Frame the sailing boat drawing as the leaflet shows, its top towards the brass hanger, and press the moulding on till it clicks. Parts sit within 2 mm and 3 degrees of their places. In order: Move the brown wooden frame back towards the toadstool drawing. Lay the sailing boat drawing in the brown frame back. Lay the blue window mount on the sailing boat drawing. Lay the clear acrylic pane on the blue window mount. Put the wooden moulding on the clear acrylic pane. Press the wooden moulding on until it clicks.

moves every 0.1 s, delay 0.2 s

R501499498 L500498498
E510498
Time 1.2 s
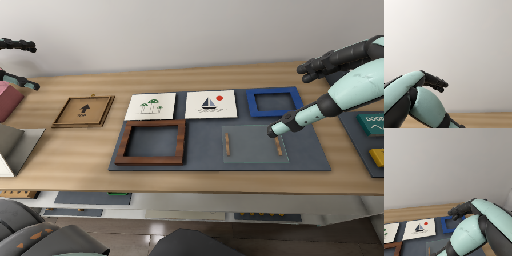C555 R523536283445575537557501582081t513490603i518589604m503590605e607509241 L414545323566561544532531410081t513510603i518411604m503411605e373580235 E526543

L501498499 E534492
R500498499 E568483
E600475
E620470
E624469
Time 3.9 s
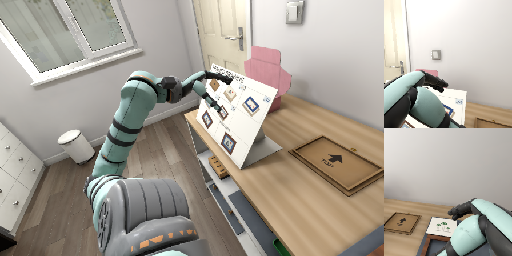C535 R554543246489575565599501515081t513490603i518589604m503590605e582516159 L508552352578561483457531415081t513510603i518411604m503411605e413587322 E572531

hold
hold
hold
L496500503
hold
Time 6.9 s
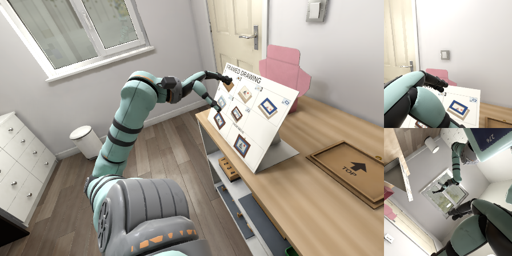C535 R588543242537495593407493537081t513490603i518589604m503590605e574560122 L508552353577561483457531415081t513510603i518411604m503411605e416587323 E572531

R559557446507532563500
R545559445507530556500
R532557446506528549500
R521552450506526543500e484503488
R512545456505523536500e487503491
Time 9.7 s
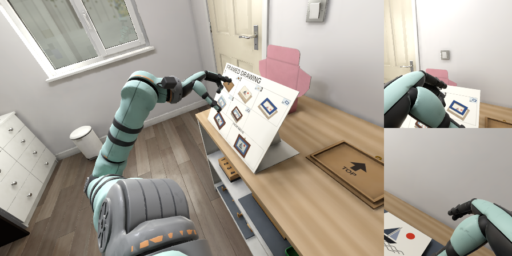C535 R635600188525581553584455529081t513490603i518589604m503590605e554565105 L508552353577561483457531415063t513510603i514411604m504459580e416587323 E572531

Lm501501496
hold
Ri499500500m500496500 Lm500500497
Ri498500500m500476497
Ri496500500m501455480
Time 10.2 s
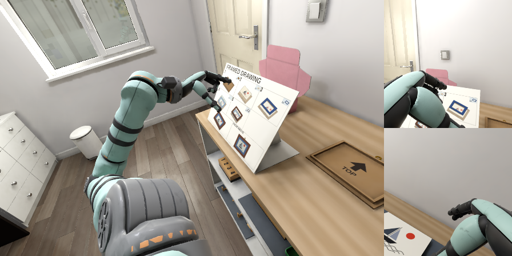C535 R635600188525581553584455529081t513490603i518589604m503590605e554565105 L508552353577561483457531415060t513511603i513412604m506464563e416587323 E572531

Ri496500500m501455466
Rm501473462
Rm500491478
Rm501497492
Rm500499496
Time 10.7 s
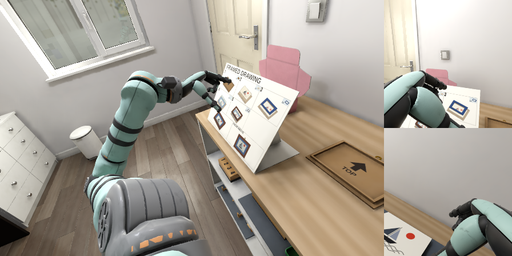C535 R635600188525581553584455529061t513490603i513588604m505538569e554565105 L508552353577561483457531415060t513511603i513412604m505463563e416587323 E572531

Rt500502501i500498501 L500499499t500498501i500502501
Rt500505501i500496501 L507502494499502500500t500495501i500504501
L516505488497504501500
Rt500503501 L527509481496505502500t500498501m500500499
Rm500500499 L535512476495507503500t500499500
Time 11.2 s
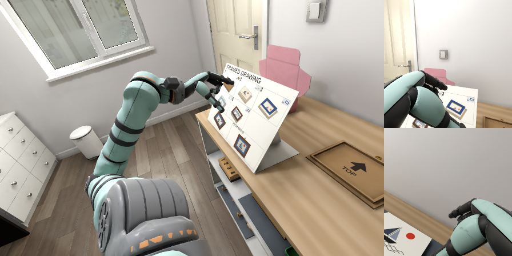C535 R635600188525581553584455529056t513492604i513585605m505537562e555565105 L510553351577561481455530416056t513508604i513415605m505463563e416587324 E572531

Rt500502500i500496500m501500500 L540515476496508503500t500498500i500504500e520491524
Rt500506500i500493500 L541517478497508504500t500494500i500507500e524491526
R499499500t500510500i500489500 L541518478498508505500t500490501i500511500m500500501e526487527
Rt500510500i500496500 L541520479499508506500t500491500i500504500
Rt500503500i500495500 L541522480500508506500t500493499i500504500
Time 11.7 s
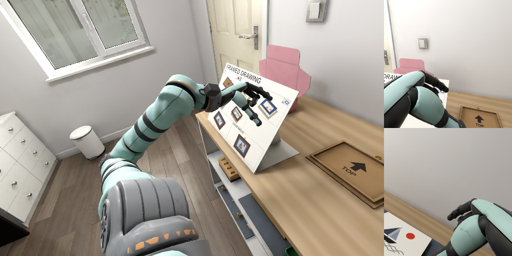C535 R635601188525581553584455529046t513498605i513578605m506537562e554565105 L531562339569564466443520421047t513502606i513422606m505463562e424582334 E572531

Rt500504500i500496500 L541523480501508506500t500503500m500500499
Rt500508500 L540524480503508507500t500502500i500501500m500500499
Rt500509500i500494500 L539525481505508508500t500497500i500505500
Rt500509500i500490500 L537528483508508509500t500492499i500511500e546462519
Rt500508500i500490500e501501501 L534530485510507509500t500492499i500511500m500500501e548465515
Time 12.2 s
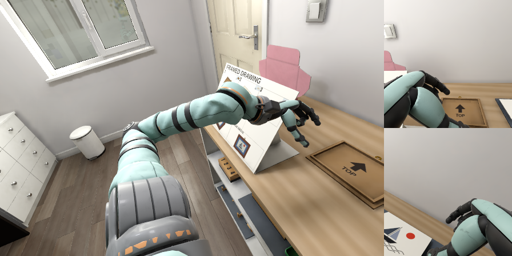C535 R635601188525581553584455529034t513507605i513571605m506537562e554565105 L551574329556572458430514430040t513498605i513427606m505463562e442570349 E572531

Rt500499500i500499500 L530530490512506509500t500491500i500505500e547486511
Rt499499500i499499500 L526530495513505509500i500502500e546514506
Rt500500499i500499500 L523529499515504509500t500501500i500502500m500500499
Rt500503499i500497499m499500499 L519529502516504508500t499501500m500500499
Rt500502500i500498500m499500500 L514527505516504507500t499495500i499502500m500500499
